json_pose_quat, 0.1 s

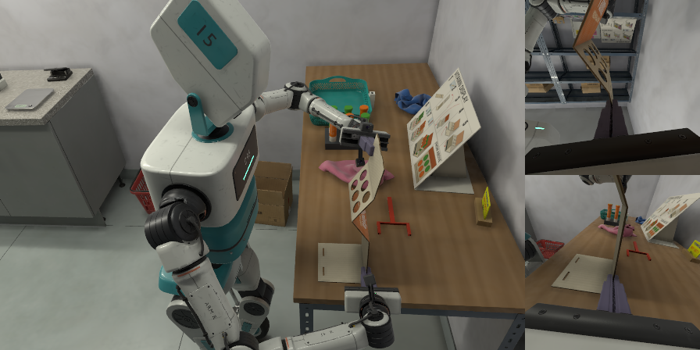R 461 -31 32, -10 90 -42, 99 12 2, 2. L 449 85 364, 18 -91 38, 98 13 -15, 2. Base. Camera 418 -765 966, -23 75 -63, 97 23 -8
{"right": {"position": [0.461, -0.031, 0.032], "rotation": [0.396, -0.553, -0.636, -0.364], "gripper": 0.002}, "left": {"position": [0.449, 0.085, 0.364], "rotation": [0.593, 0.318, 0.459, -0.580], "gripper": 0.002}, "base": [0.000, 0.000, 0.000]}

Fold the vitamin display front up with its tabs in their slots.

{"right": {"position": [0.462, -0.030, 0.033], "rotation": [0.396, -0.554, -0.637, -0.361], "gripper": 0.000}, "left": {"position": [0.420, 0.080, 0.349], "rotation": [0.641, 0.407, 0.385, -0.525], "gripper": 0.000}}
